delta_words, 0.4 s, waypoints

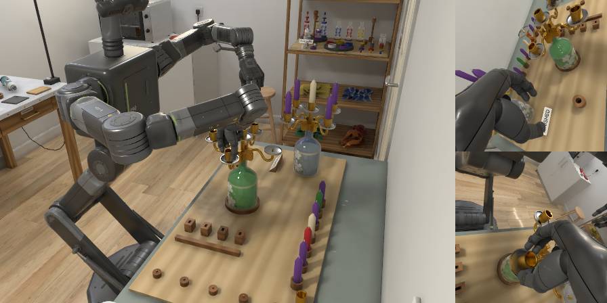R -5 545 999, 2 100 5, -43 -4 90, 37, tips 15 21 124, 24 73 126, 6 73 126, -10 40 66, -21 39 60. L 66 515 1370, 0 100 0, -32 0 95, 45, tips 15 -16 124, 24 -76 125, 6 -77 125, -10 -40 66, -22 -39 59. Base. Camera 1571, -1 48 88, 100 2 0

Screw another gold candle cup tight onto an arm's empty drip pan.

R right 1 up 1 tipnear 1 ccw 54 tipright 3 close 1t500500500i500500500m500500500r500501499l500500500 L right 0 tipaway 0 close 1t500500500i500500500m500500500r500500499l501500500 B500500500
